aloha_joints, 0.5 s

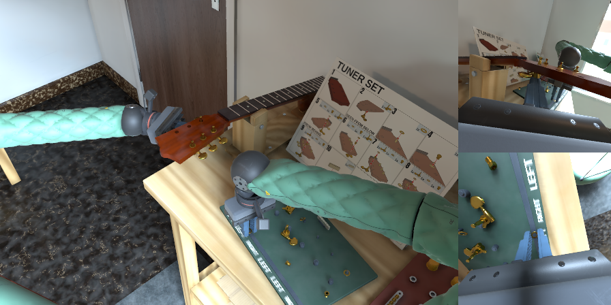R joints 105 36 -109 121 -84 75 26, 629 -56 843, 0 0 -100, -83 55 0, 13. L joints 81 59 -92 105 16 44 -113, 761 155 973, 6 -98 17, -100 -6 0, 0. Torso joints 517. Base. Camera 73 -295 1719, 62 33 -71, 46 -89 -1
[1.408, 1.036, -1.599, 1.832, 0.277, 0.771, -1.966, 0.00, 1.841, 0.625, -1.906, 2.104, -1.474, 1.312, 0.447, 0.12, 0.517, 0.000, 0.000, 0.000]

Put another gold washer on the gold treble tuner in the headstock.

[1.403, 1.035, -1.591, 1.832, 0.288, 0.774, -1.972, 0.00, 1.895, 0.600, -1.861, 2.061, -1.388, 1.358, 0.421, 0.11, 0.518, 0.000, 0.000, 0.000]
